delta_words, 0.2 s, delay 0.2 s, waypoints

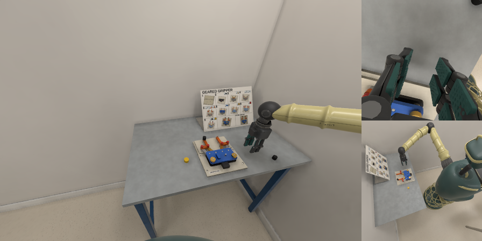R 400 505 478, -1 100 0, 21 1 -98, 40. Base. Camera 575, 0 57 82, 100 0 0

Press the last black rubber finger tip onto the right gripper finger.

R right 90 down 10 near 20 tipaway 1 B500500500
